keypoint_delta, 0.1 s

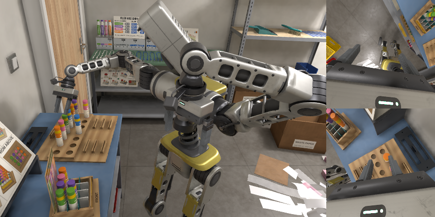R -473 645 1045, -17 82 -55, -96 0 29, 44. L 76 372 508, 0 100 0, -67 0 74, 110. Base. Camera 865, 3 50 87, 100 -6 0

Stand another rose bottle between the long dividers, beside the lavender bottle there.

R480523537504501501503501498 L500500500 B500500500
